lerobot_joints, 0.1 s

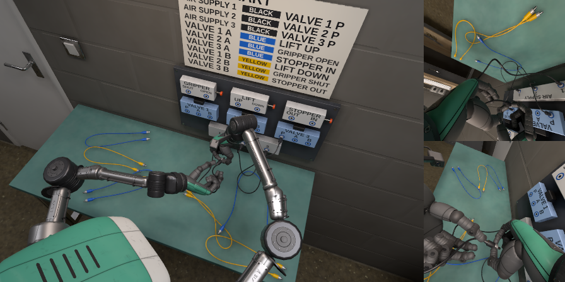R joints 117 29 -86 67 111 -90 -18, 575 -102 226, -25 -21 -95, 45 84 -30, 1, tips 17 35 106, 18 57 107, 6 45 63, -10 43 56, -22 42 51. L joints 101 32 -76 120 53 -57 -89, 525 -94 251, 91 -42 0, 24 53 81, 29, tips 15 -25 125, 24 -69 126, 6 -69 125, -10 -40 66, -22 -39 60. Torso joints 181. Base. Camera 39 -258 1104, 56 20 -80, 33 -94 -1
{"right_j1.pos": 117.4, "right_j2.pos": 28.8, "right_j3.pos": -86.0, "right_j4.pos": 66.9, "right_j5.pos": 110.9, "right_j6.pos": -89.5, "right_j7.pos": -17.5, "right_grip.pos": 1, "right_thumb_x.pos": 17.4, "right_thumb_y.pos": 35.1, "right_thumb_z.pos": 105.7, "right_index_x.pos": 18.4, "right_index_y.pos": 57.1, "right_index_z.pos": 107.4, "right_middle_x.pos": 6.3, "right_middle_y.pos": 44.9, "right_middle_z.pos": 62.8, "right_ring_x.pos": -10.5, "right_ring_y.pos": 42.6, "right_ring_z.pos": 55.7, "right_little_x.pos": -22.0, "right_little_y.pos": 41.9, "right_little_z.pos": 51.2, "left_j1.pos": 100.7, "left_j2.pos": 31.9, "left_j3.pos": -76.2, "left_j4.pos": 120.0, "left_j5.pos": 53.4, "left_j6.pos": -56.5, "left_j7.pos": -88.7, "left_grip.pos": 31, "left_thumb_x.pos": 14.9, "left_thumb_y.pos": -24.5, "left_thumb_z.pos": 124.7, "left_index_x.pos": 23.9, "left_index_y.pos": -68.9, "left_index_z.pos": 125.6, "left_middle_x.pos": 5.9, "left_middle_y.pos": -69.0, "left_middle_z.pos": 125.4, "left_ring_x.pos": -9.7, "left_ring_y.pos": -40.0, "left_ring_z.pos": 66.1, "left_little_x.pos": -21.8, "left_little_y.pos": -38.7, "left_little_z.pos": 59.9, "t1.pos": 181.0, "forward.pos": 0.0, "left.pos": 0.0, "turn_left.pos": 0.0}

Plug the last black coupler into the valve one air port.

{"right_j1.pos": 117.4, "right_j2.pos": 28.7, "right_j3.pos": -86.0, "right_j4.pos": 66.9, "right_j5.pos": 110.8, "right_j6.pos": -89.5, "right_j7.pos": -17.3, "right_grip.pos": 0, "right_thumb_x.pos": 18.5, "right_thumb_y.pos": 43.1, "right_thumb_z.pos": 101.9, "right_index_x.pos": 19.8, "right_index_y.pos": 48.1, "right_index_z.pos": 102.2, "right_middle_x.pos": 6.3, "right_middle_y.pos": 44.9, "right_middle_z.pos": 62.7, "right_ring_x.pos": -10.7, "right_ring_y.pos": 42.8, "right_ring_z.pos": 55.4, "right_little_x.pos": -21.4, "right_little_y.pos": 41.4, "right_little_z.pos": 51.6, "left_j1.pos": 100.5, "left_j2.pos": 30.4, "left_j3.pos": -76.7, "left_j4.pos": 116.3, "left_j5.pos": 53.5, "left_j6.pos": -55.8, "left_j7.pos": -89.9, "left_grip.pos": 31, "left_thumb_x.pos": 14.8, "left_thumb_y.pos": -25.0, "left_thumb_z.pos": 124.4, "left_index_x.pos": 23.9, "left_index_y.pos": -69.2, "left_index_z.pos": 125.5, "left_middle_x.pos": 6.7, "left_middle_y.pos": -69.6, "left_middle_z.pos": 125.5, "left_ring_x.pos": -9.8, "left_ring_y.pos": -40.0, "left_ring_z.pos": 65.8, "left_little_x.pos": -21.7, "left_little_y.pos": -38.5, "left_little_z.pos": 59.9, "t1.pos": 180.9, "forward.pos": 0.0, "left.pos": 0.0, "turn_left.pos": 0.0}
